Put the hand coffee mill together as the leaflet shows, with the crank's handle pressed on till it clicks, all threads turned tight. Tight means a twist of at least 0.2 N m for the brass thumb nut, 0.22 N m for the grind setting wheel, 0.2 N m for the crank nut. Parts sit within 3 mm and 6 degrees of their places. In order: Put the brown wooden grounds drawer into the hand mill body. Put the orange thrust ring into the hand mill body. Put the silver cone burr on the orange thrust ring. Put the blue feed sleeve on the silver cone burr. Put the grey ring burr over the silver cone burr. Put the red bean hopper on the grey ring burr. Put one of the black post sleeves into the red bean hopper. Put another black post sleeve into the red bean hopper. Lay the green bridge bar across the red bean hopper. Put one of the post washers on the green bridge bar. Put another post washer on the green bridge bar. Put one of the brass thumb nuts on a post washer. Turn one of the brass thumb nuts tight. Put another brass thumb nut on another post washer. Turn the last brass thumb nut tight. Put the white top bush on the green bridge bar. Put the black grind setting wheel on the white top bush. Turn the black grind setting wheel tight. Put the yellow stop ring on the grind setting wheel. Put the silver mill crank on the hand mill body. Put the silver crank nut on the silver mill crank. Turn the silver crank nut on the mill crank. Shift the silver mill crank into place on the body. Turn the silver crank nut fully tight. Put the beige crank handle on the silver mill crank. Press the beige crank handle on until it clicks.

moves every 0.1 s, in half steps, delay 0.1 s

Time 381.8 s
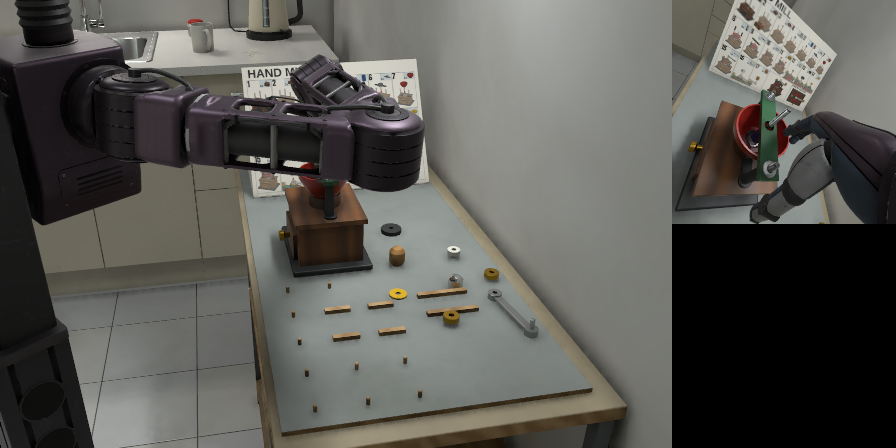C527 R496607519500600500533500594081t513490603i519589604m505588606r492533555l482533550e511566433

hold
R523506498500502500500t500514501i500492501m500492499
R551514493500504500500t500517502i500488501m500488500
R583524486500506500500t500514501i500488501m500489500
R601528481500508500500t500511500i500489500m500488500
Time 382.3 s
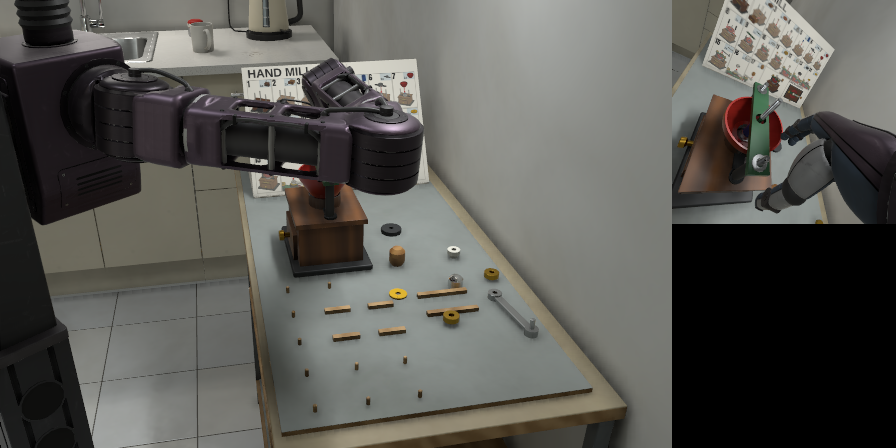C527 R502609518500600500534500594064t513502605i520579606m506580605r492533555l482533550e511566431

R612532478500508500500t500510500i500490500m500488500
R613532480500508500500t500505500i500491500m500488500
R614532482502508499500t500504500i500497500m500495500
R612530483500510497500t500499500m500499500
R614530482500510497500t500505499i500498499m500498499l500500499e504504512
